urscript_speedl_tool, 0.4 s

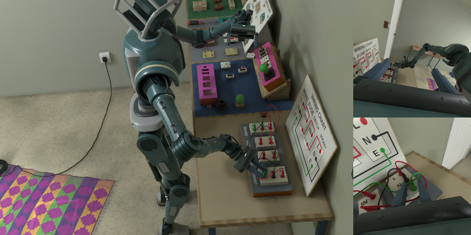R 230 1417 1149, 75 50 -42, -49 0 -87, 28. L 195 1090 1632, -13 7 -99, -98 -14 12, 110. Base. Camera 2320, -6 68 73, 100 9 0

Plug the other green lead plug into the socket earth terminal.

speedl(in_tool([0.018, 0.008, -0.116, -0.01, -0.05, 0.02]), a=5) # right
rq_move(190) # right
speedl(in_tool([0.000, 0.000, 0.000, 0.00, 0.00, 0.00]), a=5) # left
rq_move(0) # left
set_base([0.000, 0.000, 0.000])
